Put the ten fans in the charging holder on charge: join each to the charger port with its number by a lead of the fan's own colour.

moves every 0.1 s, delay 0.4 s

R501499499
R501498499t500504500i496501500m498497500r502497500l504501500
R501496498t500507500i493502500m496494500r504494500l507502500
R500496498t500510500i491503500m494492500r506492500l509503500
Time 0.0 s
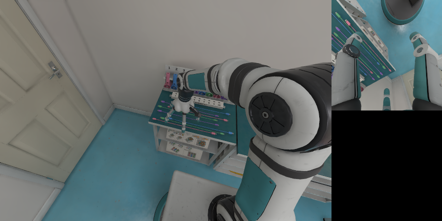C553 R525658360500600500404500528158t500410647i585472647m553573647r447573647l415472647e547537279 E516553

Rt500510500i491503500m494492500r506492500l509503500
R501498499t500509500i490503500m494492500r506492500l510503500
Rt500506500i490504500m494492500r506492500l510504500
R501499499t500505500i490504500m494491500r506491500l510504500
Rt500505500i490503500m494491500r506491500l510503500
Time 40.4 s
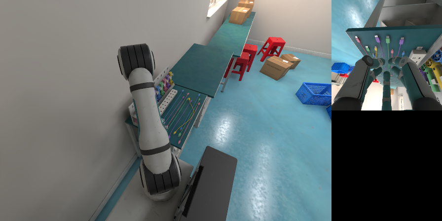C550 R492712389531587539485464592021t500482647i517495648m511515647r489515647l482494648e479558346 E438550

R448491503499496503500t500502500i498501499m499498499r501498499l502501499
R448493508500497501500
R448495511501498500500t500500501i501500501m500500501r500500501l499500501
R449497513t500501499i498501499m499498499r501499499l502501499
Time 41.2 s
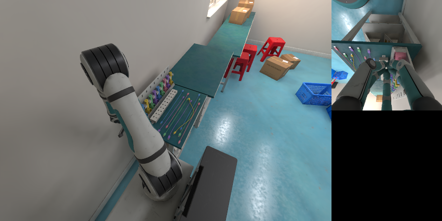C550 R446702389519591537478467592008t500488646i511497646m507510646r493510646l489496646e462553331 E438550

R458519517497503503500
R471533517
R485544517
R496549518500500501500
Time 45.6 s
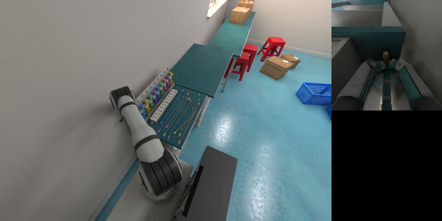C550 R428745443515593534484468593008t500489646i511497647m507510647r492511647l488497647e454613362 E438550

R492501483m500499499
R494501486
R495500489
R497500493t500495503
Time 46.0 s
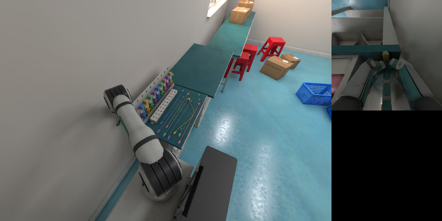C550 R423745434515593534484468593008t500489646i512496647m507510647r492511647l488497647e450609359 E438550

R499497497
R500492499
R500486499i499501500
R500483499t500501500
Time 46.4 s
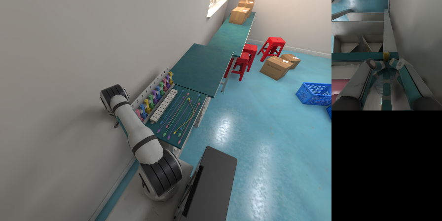C550 R421745430515593534484468593008t500488646i512496647m507510646r492511647l488497647e447607357 E438550

R500488499t500503498
Rt500503498
Rm500500501
Rt500502499
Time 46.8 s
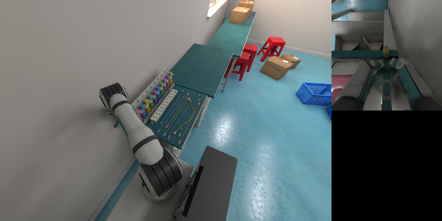C550 R421742430516593534483469593011t500484649i512496647m507510646r492510647l488496647e448604357 E438550

hold
hold
R493495487m500499499
R487492474500500499500t500499499i501499499m500501499r500501499l499500499
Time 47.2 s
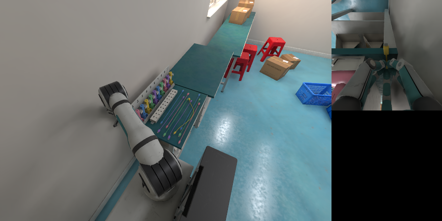C550 R421740430516593534483469593010t500487647i512496647m507510647r492510647l488496647e448602356 E438550

R483493463503499495500t500496500i504498500m503504500r497503500l496498500
R483495459508498490500t500492500i508497500m505507500r495506500l492497500
R488500464514496487500t500491500i509497500m507509499r495507500l491497500
R494504474519494486500t500494500m508509500
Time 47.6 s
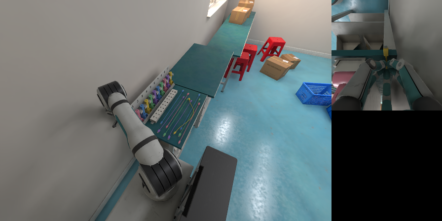C550 R419739426515593534483469593009t500487647i512496647m507510647r492510647l488496647e447601355 E438550

R498507481522492487500m508508500
R500507485524489490500
R502510490527487492500m504503501
R505515500531487493500m499498501
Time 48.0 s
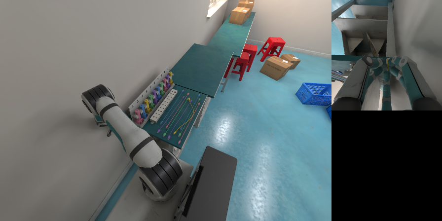C550 R414738412526583549474458587024t500479647i519494646m510516645r488516646l481494646e437598347 E438550

R506517508532488494500m497497501
R506516510528490496500m497496500
R506512512521493498500m498498500
R506508517511497500500
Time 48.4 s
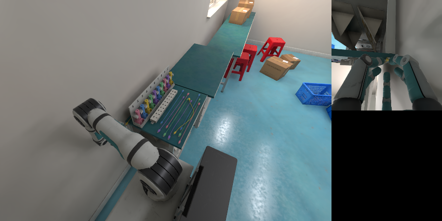C550 R414742408526555579454435560032t500477647i521493647m517522646r487518646l478493646e428609338 E438550

R505505520
R504503517
R504502511t500503500i498501500m498497500r501498500l502501500
R502500507t500505500i495502500m497496500r502496500l504501500
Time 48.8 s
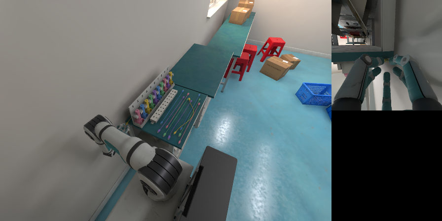C550 R416747414518522596445422528029t500477647i521493647m514519647r487518646l478493646e427634337 E438550

R502500503t500505500m497496500r503496500l504501500
R501500501t500505500i495502500m496495500r503496500l505501500
Rt500505500i495502500m496495500r503496500l505502500
Rt500505500i495502500m496495500r503496500l505502500
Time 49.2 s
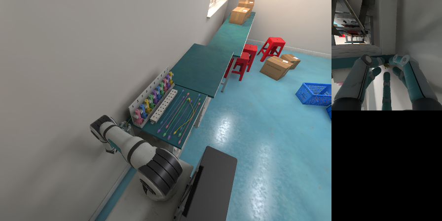C550 R417749421518521596445421527027t500479647i521493647m513518647r487517646l479493646e431639340 E438550

Rt500505500i495502500m496495499r503496500l505502500
Rt500506500i494502500m496495499r503496500l505502500
R501498499t500501499i499500499m499499499r503496500l501500499
R500497498t500500499r504495500
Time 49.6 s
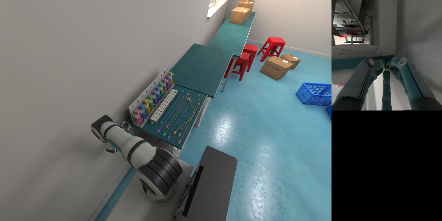C550 R417749421518521596445421527014t500485647i515495647m509512647r491513647l484495647e431639341 E438550

R498495496t500507496i491503495m494492495r504494496l510503495
R497492493t500514493i482506490m489485489r509488490l518506490
R497491493t500516492i480507488m487482487r510486487l520507488
R499495496t500513494i483505490m489484489r510487489l518506490
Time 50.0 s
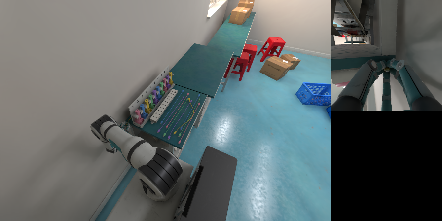C550 R417749421517521596445421527009t500488647i513496648m508511648r493509648l485496648e431639341 E438550

R501498499r510486489
Rt500511493m489484488
Rl517506489
hold
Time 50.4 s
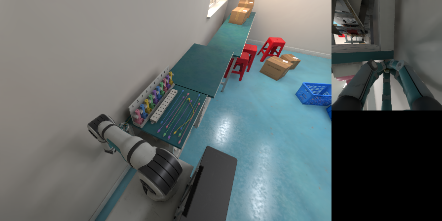C550 R416746419517521596445421527005t500491646i510497646m507510647r493509647l488496647e430636340 E438550

hold
hold
hold
hold
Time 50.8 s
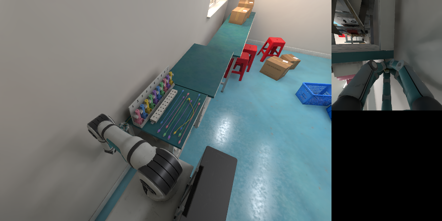C550 R416746419517521596445421527005t500490647i510497647m507510647r493509647l488496647e429636339 E438550

R501499500
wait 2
R499491493498503500500m488484488r511486488l517507489
R497482485495507499500
R493469474491513500500t500512493m488483487r512485487
R491458465488518503500t500514492i481506488m486481486r513483486l520508487
R489452462486519506500t500515491i479506486m485480484r514482484l522509485
R491451463484519507500t500516490i478507485m484479483r515481483l523509484
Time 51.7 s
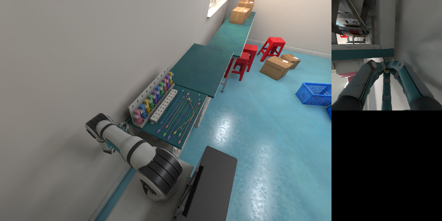C550 R415743416520523595446422530005t500490646i510497647m507510647r494509647l488496647e428634339 E438550

R492450468483515509500
R493450472484511511500
R496450478485505512500
R497450482486499513500
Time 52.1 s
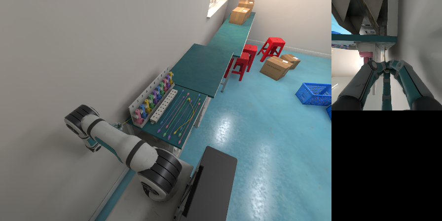C550 R412726402540541582460427556005t500491646i510497647m507510647r494509647l488497647e423611331 E438550

R499449486487496513500
R499449488489493514500
R500449489491491515500
R501449490494490516500
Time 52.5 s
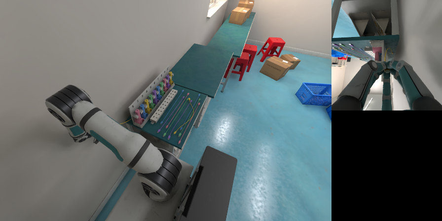C550 R409706390539565565479438575005t500491646i510497646m507510647r494509647l488496647e429581324 E438550

R502449491495490517500
R505449492497490519500t500513492i482505489m486482485r513483485l519509487
R510450495499490522500t500511494i484505491m487484488r512484487l517508489
R515452497499490523500t500512493i483505490m487483486r513483486l519509488
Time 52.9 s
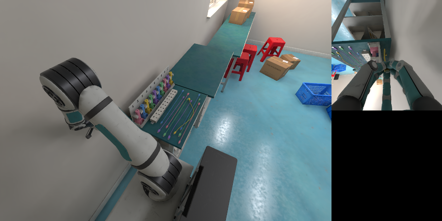C550 R407684384516580557482445582005t500491646i510497646m507510647r494509647l488496647e447555317 E438550

R521455501498492524500t500511494i485505491m487484487r512485487l517508489
R525458504497494524500t500512493i483505489m486483486r513484486l518508488
R523466505497495520500m486482485r513483485l519509487
R519476504496497514500m486483486r513484486l518509488
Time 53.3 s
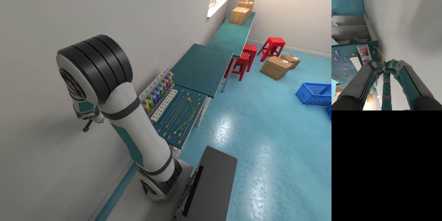C550 R408662381482582555486443581005t500491647i510497647m507510648r494509647l488497647e472538306 E438550

R516482504495497510500m486482485r513483485l519509487
R515483504496497509500t500511493i485505491m487484487r512485487l516508489
R515482504496498508500
R515480505494497506500
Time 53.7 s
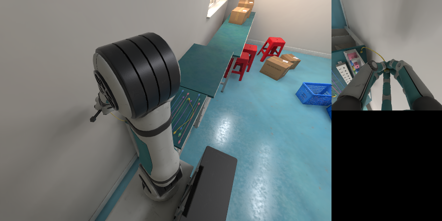C550 R416645382451572549498443582005t500491647i510497647m507510647r494509647l487497647e492532293 E438550

R516478506492496503500t500510494
R518479506490496501500t500512493i483505489m486482485r513483485l519509487
R516481505490496496500t500514492i481506488m485480484r514482484l521509486
R513482505490496490500t500515491i479507486m484479482r516480482l523510484
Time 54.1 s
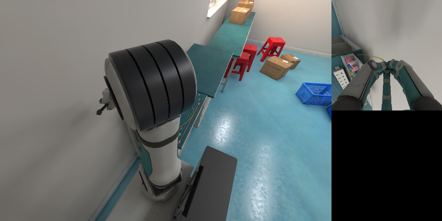C550 R423637383440569541501449586005t500491647i510497647m507510647r494509647l487497647e497532287 E438550

R512483504490497486500
R511484504492499481500r516480481
R510484504494500477500l522510484
R510484504497502475500
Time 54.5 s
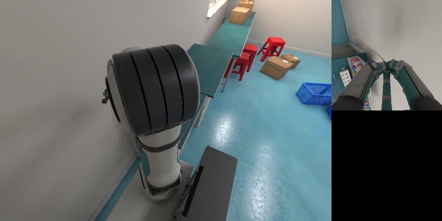C550 R430629385440575527495462593005t500491647i510497647m507510647r494509647l487497647e498532285 E438550

R510484503500505473500
R509484503503506474500
R505487503504505480500
R502492502504503488500
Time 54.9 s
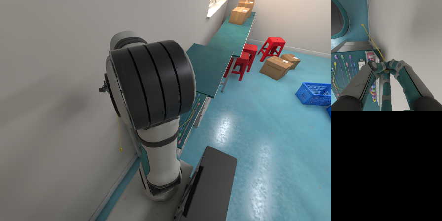C550 R436622386465592517485476596005t500491646i510497647m507510647r494509646l488497647e497532287 E438550

Rt500512493i484506490m486483486r513483485l518509488
R500499500t500510495i486505492m487485488r512485487l516508490
hold
Rt500510494i486505491m487484487
